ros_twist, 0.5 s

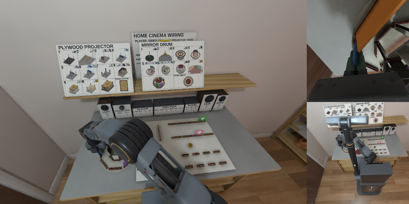R 405 431 90, 1 0 -100, -4 -100 0, 2. Base. Head -6 39. Camera 25 158 740, 77 -8 -63, -10 -100 0

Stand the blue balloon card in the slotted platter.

twist: {linear: {x: 0.000, y: 0.001, z: -0.002}, angular: {x: 0.00, y: 0.00, z: 0.00}}
gripper: {position: 0.015}
cmd_vel: {linear: {x: 0.000, y: 0.000}, angular: {z: 0.000}}
head: {pan: 0.00, tilt: 0.00}
